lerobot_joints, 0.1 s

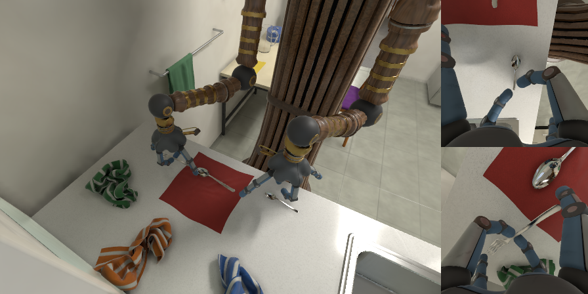R joints -38 10 46 98 -7 -104 -14, 591 -263 962, 1 0 -100, 100 7 0, 3, tips 0 -11 162, 116 0 177, 0 11 162, -120 0 176. L joints -57 -8 42 119 6 -113 70, 468 165 1009, 0 0 -100, -62 -79 0, 20, tips 0 20 163, 146 0 157, 0 -19 163, -146 0 157. Torso joints 637. Camera 936 250 1701, -53 -40 -75, -61 79 0
{"right_j1.pos": -37.8, "right_j2.pos": 9.9, "right_j3.pos": 45.9, "right_j4.pos": 98.2, "right_j5.pos": -7.4, "right_j6.pos": -104.5, "right_j7.pos": -13.6, "right_grip.pos": 2, "right_thumb_x.pos": 0.0, "right_thumb_y.pos": -11.4, "right_thumb_z.pos": 161.9, "right_index_x.pos": 116.1, "right_index_y.pos": 0.0, "right_index_z.pos": 176.8, "right_middle_x.pos": 0.4, "right_middle_y.pos": 11.3, "right_middle_z.pos": 161.7, "right_ring_x.pos": -119.6, "right_ring_y.pos": 0.0, "right_ring_z.pos": 175.9, "left_j1.pos": -56.9, "left_j2.pos": -7.7, "left_j3.pos": 41.7, "left_j4.pos": 119.1, "left_j5.pos": 5.5, "left_j6.pos": -113.3, "left_j7.pos": 69.6, "left_grip.pos": 10, "left_thumb_x.pos": 0.0, "left_thumb_y.pos": 20.0, "left_thumb_z.pos": 163.3, "left_index_x.pos": 146.0, "left_index_y.pos": 0.0, "left_index_z.pos": 157.2, "left_middle_x.pos": 0.0, "left_middle_y.pos": -19.4, "left_middle_z.pos": 162.8, "left_ring_x.pos": -145.7, "left_ring_y.pos": 0.0, "left_ring_z.pos": 157.4, "t1.pos": 637.0}

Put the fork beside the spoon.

{"right_j1.pos": -41.0, "right_j2.pos": 8.3, "right_j3.pos": 44.2, "right_j4.pos": 99.4, "right_j5.pos": -5.8, "right_j6.pos": -105.2, "right_j7.pos": -8.7, "right_grip.pos": 0, "right_thumb_x.pos": 0.0, "right_thumb_y.pos": -8.6, "right_thumb_z.pos": 160.1, "right_index_x.pos": 116.0, "right_index_y.pos": 0.0, "right_index_z.pos": 176.8, "right_middle_x.pos": 0.4, "right_middle_y.pos": 7.1, "right_middle_z.pos": 158.8, "right_ring_x.pos": -119.2, "right_ring_y.pos": 0.0, "right_ring_z.pos": 176.1, "left_j1.pos": -56.9, "left_j2.pos": -7.7, "left_j3.pos": 41.7, "left_j4.pos": 119.1, "left_j5.pos": 5.5, "left_j6.pos": -113.3, "left_j7.pos": 69.6, "left_grip.pos": 10, "left_thumb_x.pos": 0.0, "left_thumb_y.pos": 20.0, "left_thumb_z.pos": 163.4, "left_index_x.pos": 146.1, "left_index_y.pos": 0.0, "left_index_z.pos": 157.2, "left_middle_x.pos": 0.0, "left_middle_y.pos": -19.6, "left_middle_z.pos": 163.0, "left_ring_x.pos": -145.5, "left_ring_y.pos": 0.0, "left_ring_z.pos": 157.7, "t1.pos": 637.1}
